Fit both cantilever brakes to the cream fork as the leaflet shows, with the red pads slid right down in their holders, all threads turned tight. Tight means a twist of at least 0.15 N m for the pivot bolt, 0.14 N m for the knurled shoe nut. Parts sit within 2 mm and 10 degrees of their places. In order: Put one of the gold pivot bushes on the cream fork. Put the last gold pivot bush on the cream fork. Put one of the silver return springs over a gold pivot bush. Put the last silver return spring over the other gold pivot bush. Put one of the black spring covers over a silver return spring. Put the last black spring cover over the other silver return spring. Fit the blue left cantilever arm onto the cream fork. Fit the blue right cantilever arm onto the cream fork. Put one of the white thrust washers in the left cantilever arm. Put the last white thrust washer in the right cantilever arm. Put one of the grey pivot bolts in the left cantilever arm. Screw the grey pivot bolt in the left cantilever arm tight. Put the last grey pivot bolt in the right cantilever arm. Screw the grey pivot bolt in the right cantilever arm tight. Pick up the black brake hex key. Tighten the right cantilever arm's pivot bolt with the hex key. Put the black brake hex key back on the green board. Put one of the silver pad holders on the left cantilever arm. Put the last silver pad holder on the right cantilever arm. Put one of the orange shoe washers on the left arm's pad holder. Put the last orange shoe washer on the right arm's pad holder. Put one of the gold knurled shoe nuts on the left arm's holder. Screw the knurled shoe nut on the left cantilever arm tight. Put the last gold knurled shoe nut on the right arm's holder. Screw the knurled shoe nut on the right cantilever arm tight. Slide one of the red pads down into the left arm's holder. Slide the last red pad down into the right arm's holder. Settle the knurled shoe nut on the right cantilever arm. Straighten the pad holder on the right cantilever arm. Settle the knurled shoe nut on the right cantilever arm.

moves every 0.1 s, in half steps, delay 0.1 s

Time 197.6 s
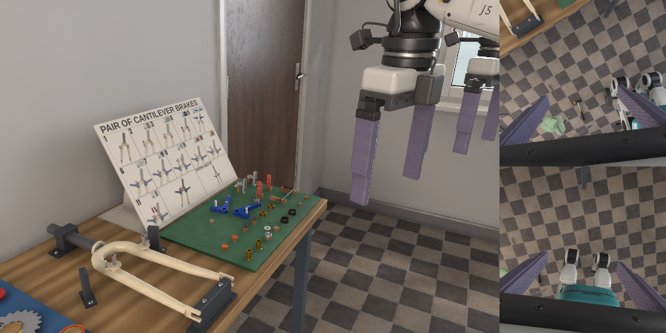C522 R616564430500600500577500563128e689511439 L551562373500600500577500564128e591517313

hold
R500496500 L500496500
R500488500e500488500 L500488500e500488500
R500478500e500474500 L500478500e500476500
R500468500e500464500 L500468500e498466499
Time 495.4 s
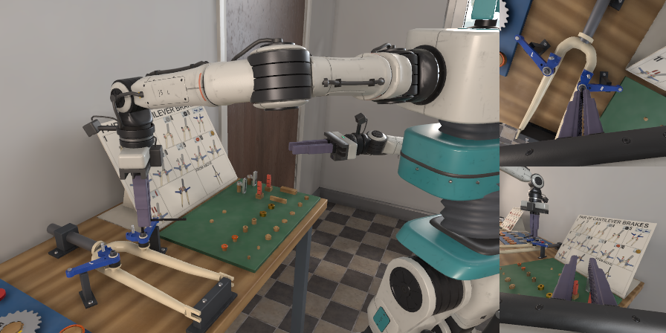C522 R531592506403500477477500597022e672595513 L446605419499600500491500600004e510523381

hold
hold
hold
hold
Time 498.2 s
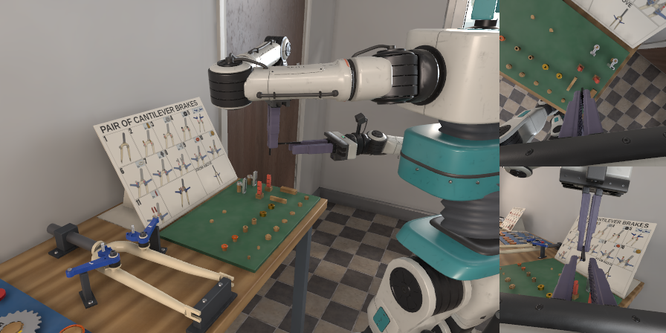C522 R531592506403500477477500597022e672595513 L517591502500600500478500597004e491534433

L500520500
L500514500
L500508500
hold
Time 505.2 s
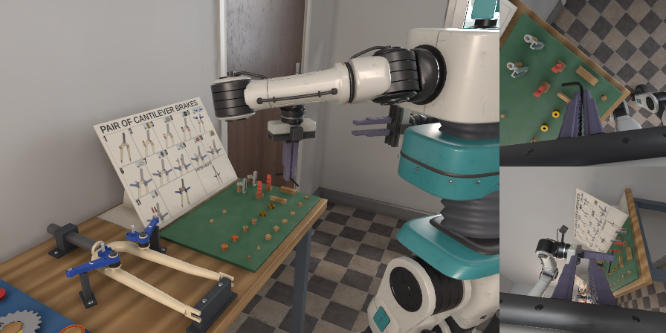C522 R582582527403500477500600500022e719578521 L531616502500600501598500520005e492542437

L503532500500578500500
L501526498502564501500
L500520500502546501500
L500512500500528500500
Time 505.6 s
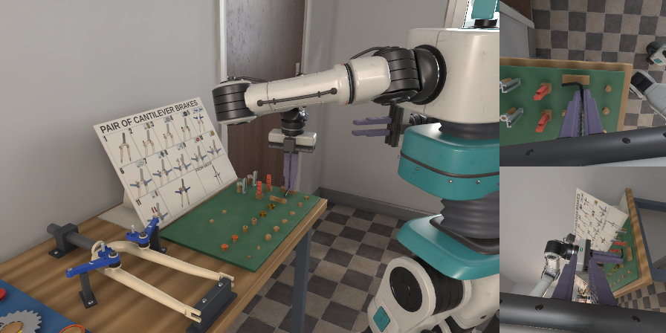C522 R582582527403500477500600500022e719578521 L532624502500600501593500463005e493545438

Le499494504
L500500500
hold
hold
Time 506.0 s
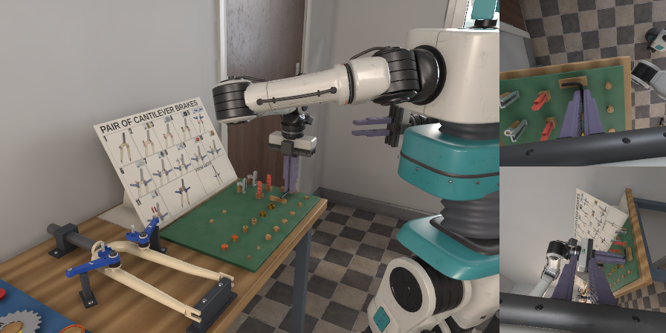C522 R582582527403500477500600500022e719578521 L532625502501600501588500452005e493544439

L500502500
L500504500
L500506500
L500508500
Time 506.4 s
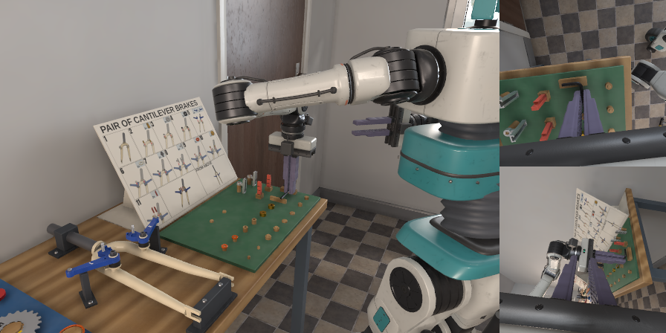C522 R582582527403500477500600500022e719578521 L531626502501600501588500452005e493544439

L500506500
L500504500
L500504500
L500504500
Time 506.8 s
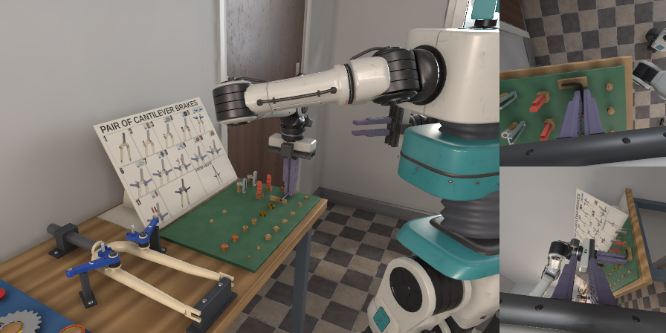C522 R582582527403500477500600500022e719578521 L531627502501600501588500452005e493545439

L500504500
L500504500
L500506500
hold
L500500500
hold
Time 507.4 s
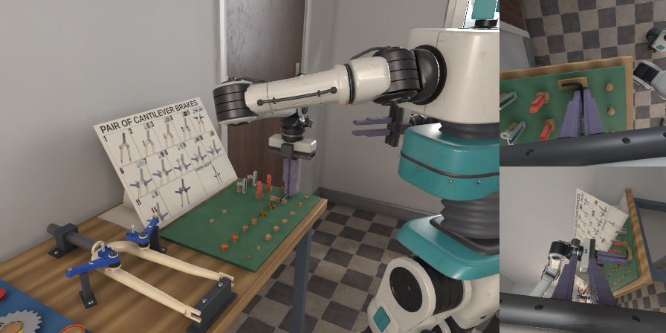C522 R582582527403500477500600500022e719578521 L531628502500600501588500452005e493545439

hold
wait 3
L500500500500500500518
hold
hold
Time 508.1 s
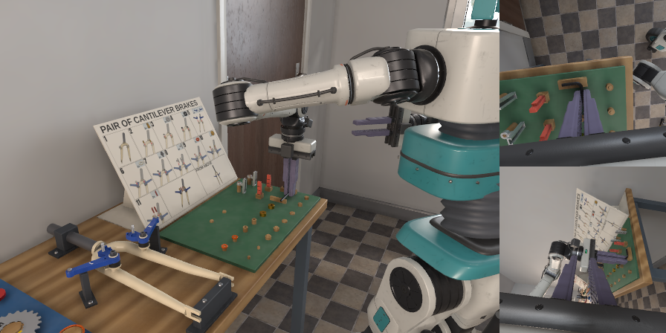C522 R582582527403500477500600500022e719578521 L531628502500600500588500452005e493545439

hold
hold
hold
L500492500
L500474500
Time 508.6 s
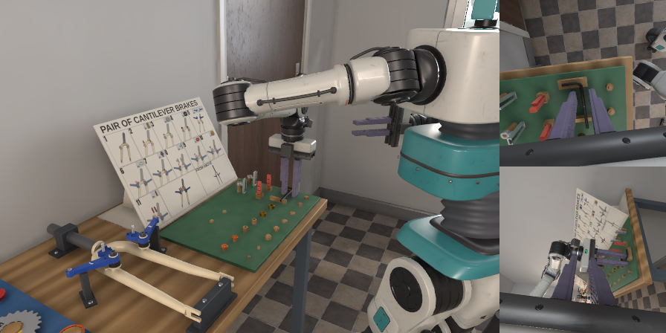C522 R582582527403500477500600500022e719578521 L532627502501600500588500452023e493545439

L495454504500508500500
L483440513500522500500
L469438522500540503500
L453446533500560503500
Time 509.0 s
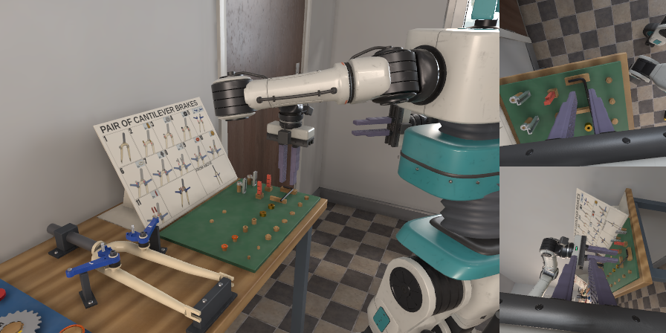C522 R582582527403500477500600500022e719578521 L528615505500600501578501438023e492541438

L442458542500576503500
L438470546499588504500
L436484547501594506500
L434498549501594506500e502490524
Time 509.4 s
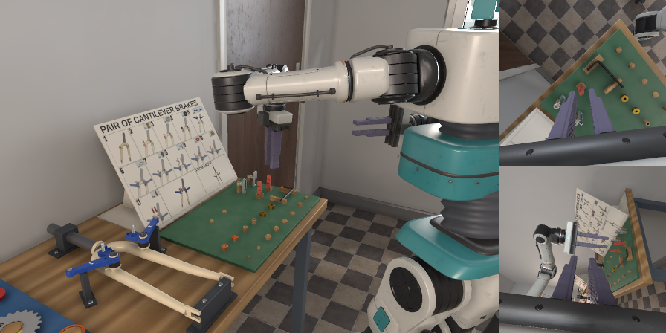C522 R582582527403500477500600500022e719578521 L514608515498600502525502403023e492539442

L441510543500590507500e504496525
L454522536500584507500e505506521
L469530522499572504500e504508515
L483530510499552504500
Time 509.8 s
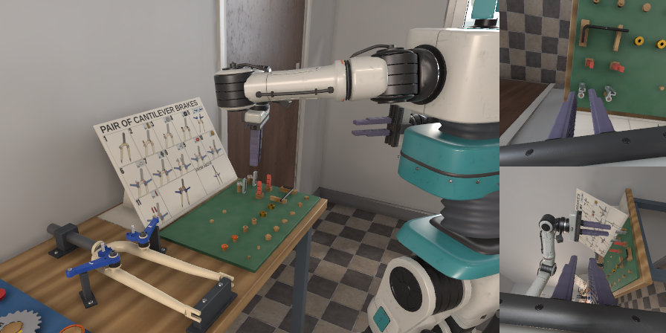C522 R582582527403500477500600500022e719578521 L504612522496600502463501407023e493539447

L494520505500532503500
L499508502
L500502500
hold
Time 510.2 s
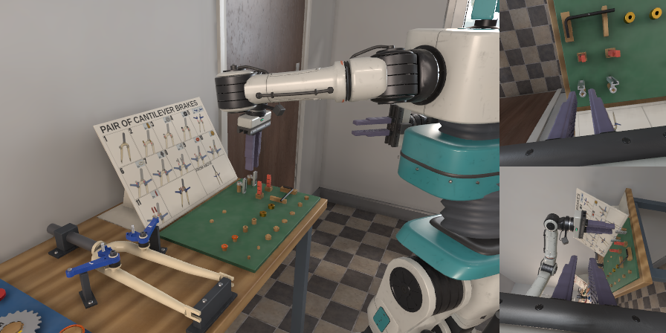C522 R582582527403500477500600500022e719578521 L503615523495600503450500413023e493540447

hold
L503510500
L503522500499502502500
L503526500
L502524501
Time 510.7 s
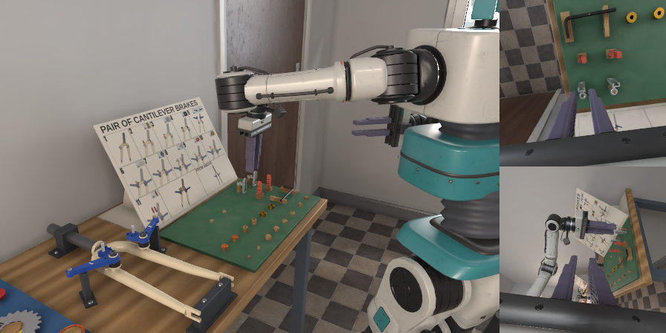C522 R582582527403500477500600500022e719578521 L503618523495600502450500413023e494541448

L500520500
L501514498
hold
hold
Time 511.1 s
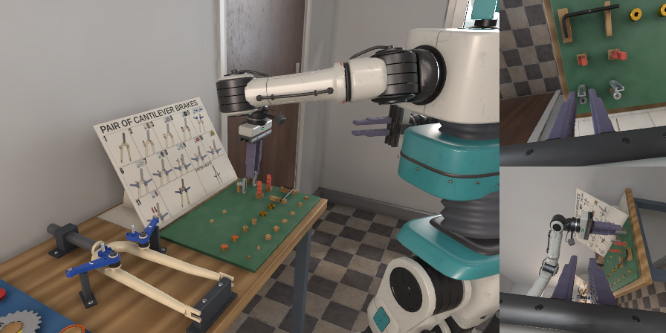C522 R582582527403500477500600500022e719578521 L504622523495600502450499413023e494542448

L499500502
hold
L500500500500500500477
hold
hold
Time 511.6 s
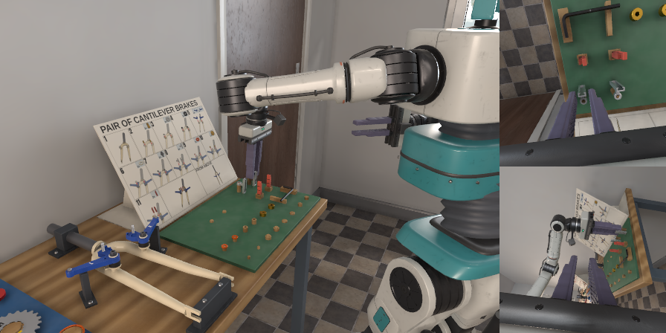C522 R582582527403500477500600500022e719578521 L504622523495600503450500413023e494542448

hold
hold
hold
hold
L500500500498500493500
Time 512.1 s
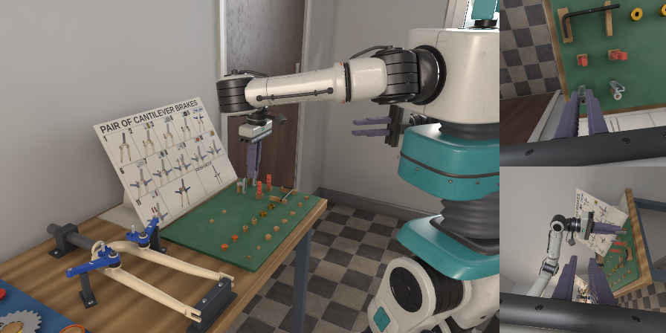C522 R582582527403500477500600500022e719578521 L504622523495600503450500413013e494542448

L500498500496500489500
L500492500496500492500
L500486500
L500484500
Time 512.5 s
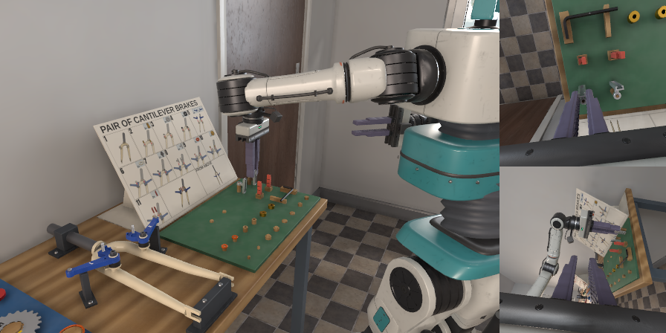C522 R582582527403500477500600500022e719578521 L504620523500600500450500413013e494542449

L500482500
L500468500
L496452495500498500500
L480448470500492500500
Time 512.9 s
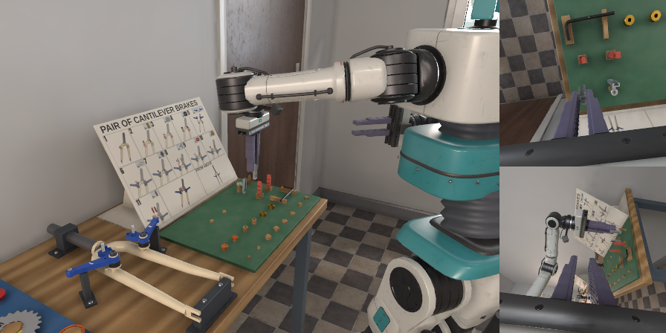C522 R582582527403500477500600500022e719578521 L503614523500600500450500413013e494541449

L463454443500484500500
L448460419500476500500
L438468402498472499500
L434474397498466499500
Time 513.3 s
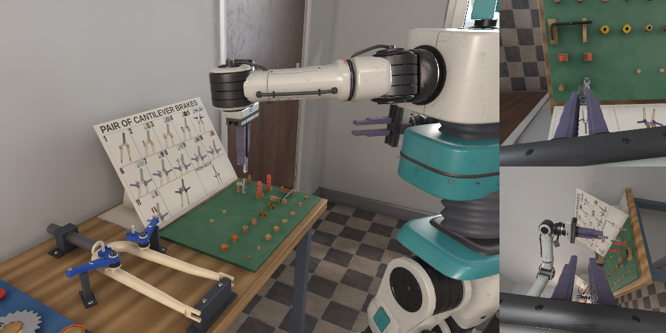C522 R582582527403500477500600500022e719578521 L494604509500600501463501407013e491536436

L434478397498462499500
L434482397498460499500
L433484396499458502500
L433486396499454502500
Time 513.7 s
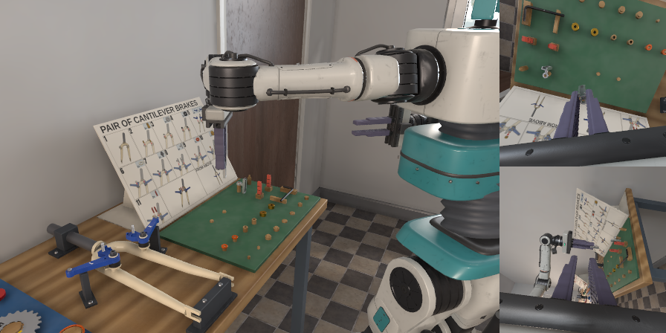C522 R582582527403500477500600500022e719578521 L479600485500600501492501400013e493531414

L434488397498454499500
L433490396498454499500e526488437
L433492396499452502500
L432492397499452502500
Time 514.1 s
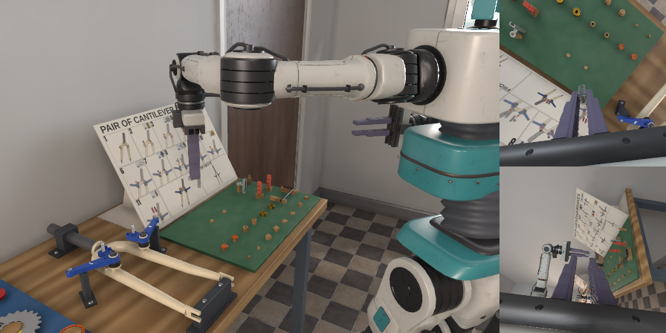C522 R582582527403500477500600500022e719578521 L463597459500600501532501405013e501526394

L433494396497454500500
L433496396499454502500
L433496396499456502500
L431498395499460502500e511500486
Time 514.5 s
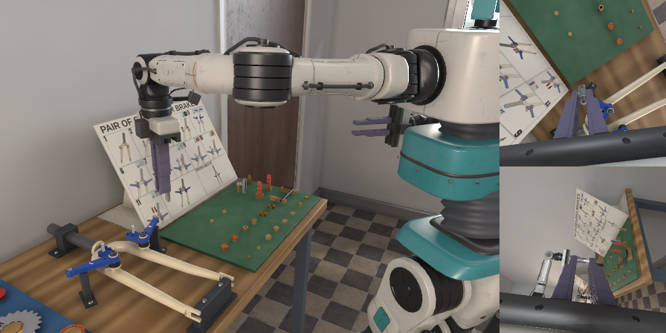C522 R582582527403500477500600500022e719578521 L449596439500600500560500420013e504524389

L433502396499462502500e500506497
L435506400499464502500
L439510408499468502500
L454514431499476502500
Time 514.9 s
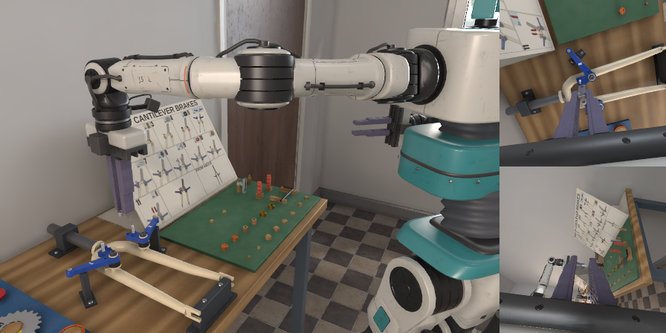C522 R582582527403500477500600500022e719578521 L435597416500600500580500441013e505524388

L469522457499482502500
L484530481499490502500
L495534496
L500522500
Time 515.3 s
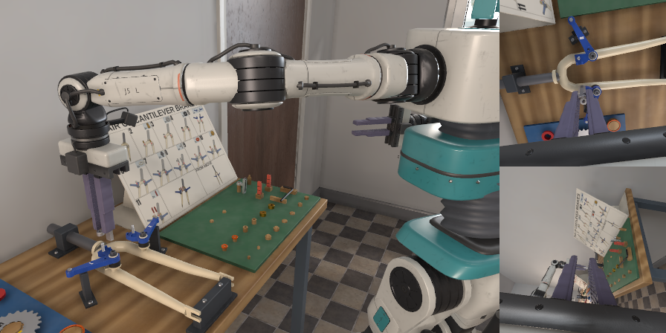C522 R582582527403500477500600500022e719578521 L429603407500600500587500451013e502526392

hold
hold
L500500500
L500504500
L500508500
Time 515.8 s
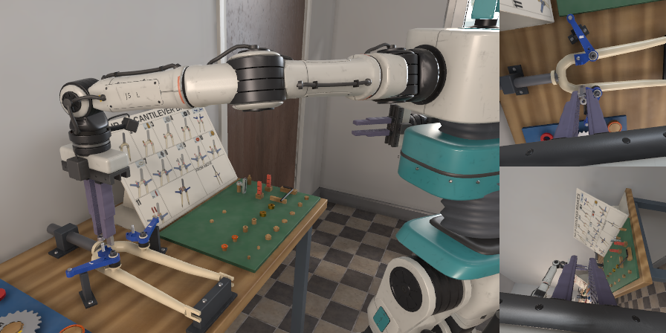C522 R582582527403500477500600500022e719578521 L429604407500600500587500450013e502526392

L502506501
L502504501
L500504500
hold
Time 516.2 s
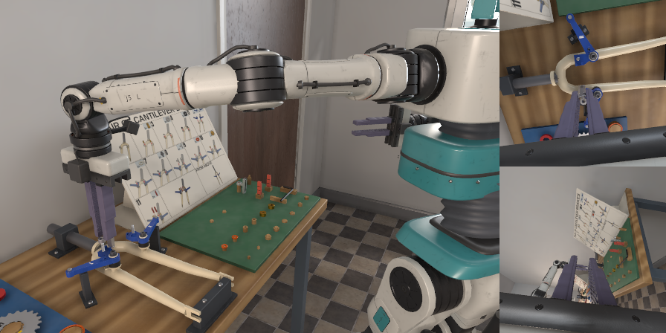C522 R582582527403500477500600500022e719578521 L429605408500600500587500450013e502526391

L500502500
L500504500
L500506500
L500510500
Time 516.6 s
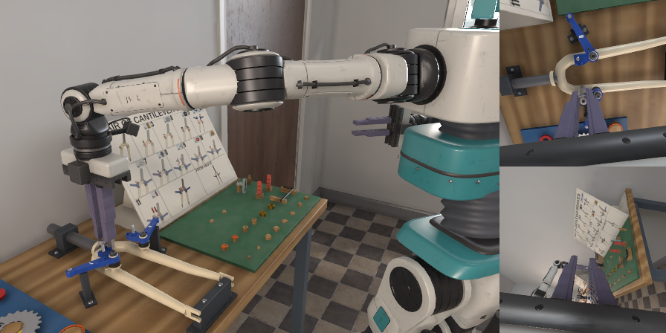C522 R582582527403500477500600500022e719578521 L429606407500600500587500450013e502526392

L500512500
L500510500
L500508500
L500510500
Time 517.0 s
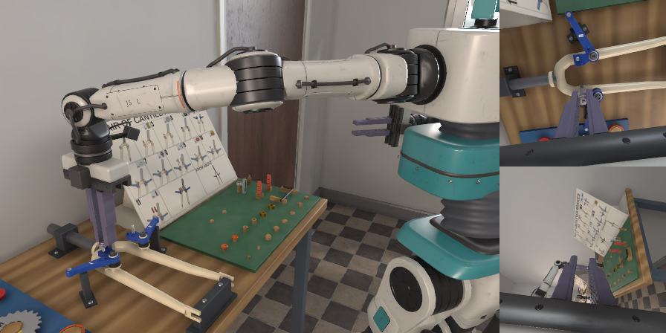C522 R582582527403500477500600500022e719578521 L429608407500600500587500450013e502527392

L500510500
L499510502
hold
hold
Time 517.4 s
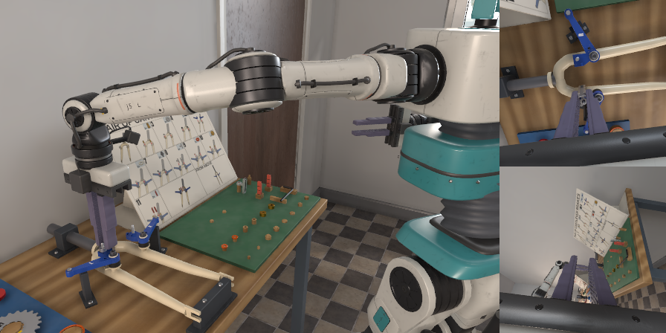C522 R582582527403500477500600500022e719578521 L429610407500600500587500450013e501527393

L500500500
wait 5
L500500500500500500510
hold
hold
hold
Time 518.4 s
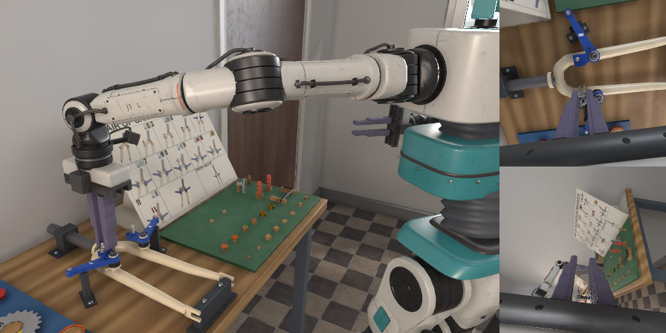C522 R582582527403500477500600500022e719578521 L429610407500600500587500450023e501527393

hold
hold
L500490500
L500474500
L507464510500504500500
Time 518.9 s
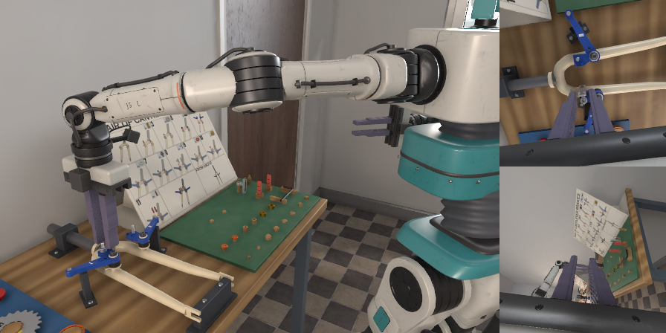C522 R582582527403500477500600500022e719578521 L429609407500600500587500450023e502527392

L518468526500514500500
L534476552500522500500
L552484581500530500500
L564492599500538500500
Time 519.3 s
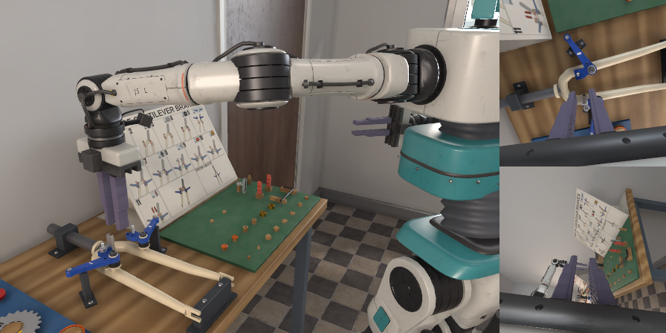C522 R582582527403500477500600500022e719578521 L437602419499600500578501437023e505524388

L569498605502542501500
L569502608502544501500
L569504608502548501500
L569508608500552500500
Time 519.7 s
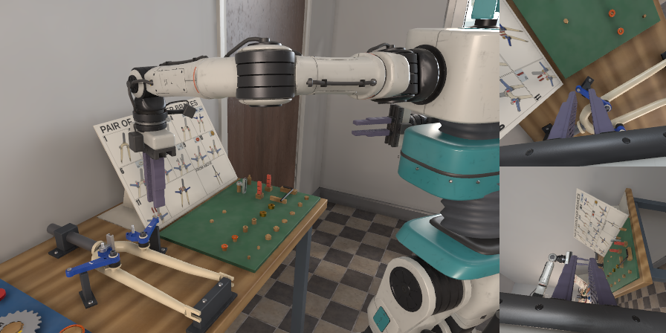C522 R582582527403500477500600500022e719578521 L452602443498600501552502414023e505523388

L570508607500552500500
L569510608502552501500
L569512608502552501500
L569512608499552502500
